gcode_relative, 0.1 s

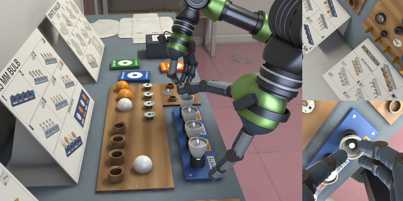R 466 -227 120, -7 -8 -99, -68 -73 11, 13, tips 0 -16 145, 12 15 147, -12 14 146. L 483 248 248, 62 -45 -65, -23 69 -69, 126, tips 0 75 145, 12 -74 147, -12 -74 147. Base. Camera 574 780 581, -1 -89 -46, -100 3 -2

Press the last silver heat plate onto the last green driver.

T1 G91 G1 X4.1 Y-20.9 Z-6.7 A0.4 B-0.2 C-1.0 S13.4
